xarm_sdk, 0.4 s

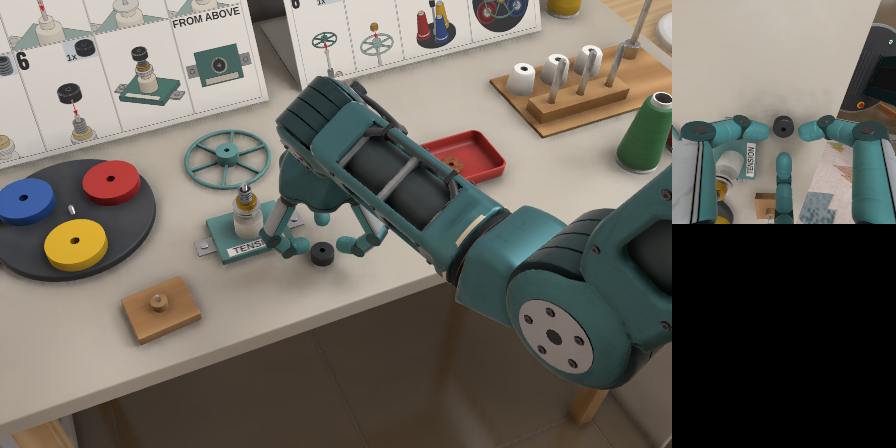R 486 91 31, 0 0 -100, -94 35 0, 36, tips 0 -27 136, 23 13 136, -23 13 137. Camera -4 287 648, 61 -27 -74, -38 -92 1
arm.set_servo_cartesian([486.3, 90.7, 30.6, 179.8, 0.0, -110.5])
arm.set_gripper_position(207)
arm.move_thumb(0.0, -26.5, 136.2)
arm.move_index(22.8, 13.2, 136.1)
arm.move_middle(-22.6, 13.0, 136.6)

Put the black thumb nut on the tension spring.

arm.set_servo_cartesian([486.4, 90.9, 18.1, 179.9, 0.0, -110.5])
arm.set_gripper_position(204)
arm.move_thumb(0.0, -26.5, 136.3)
arm.move_index(22.2, 12.6, 136.1)
arm.move_middle(-22.5, 12.9, 136.6)
